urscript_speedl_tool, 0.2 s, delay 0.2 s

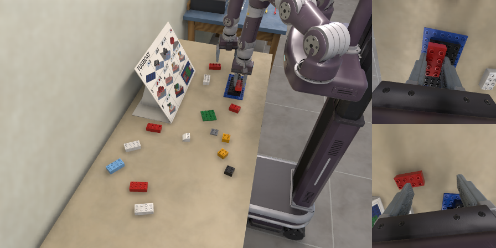R 233 894 1386, 1 100 -1, 100 -1 -2, 86. L 277 895 1174, 0 100 -1, -97 1 25, 30. Base. Camera 954, 1 71 71, 100 -2 0

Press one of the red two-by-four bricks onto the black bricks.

speedl(in_tool([0.000, 0.000, 0.000, 0.00, 0.00, 0.00]), a=5) # right
rq_move(22) # right
speedl(in_tool([0.004, 0.000, 0.000, 0.00, 0.00, 0.00]), a=5) # left
rq_move(202) # left
set_base([0.000, 0.000, 0.00])
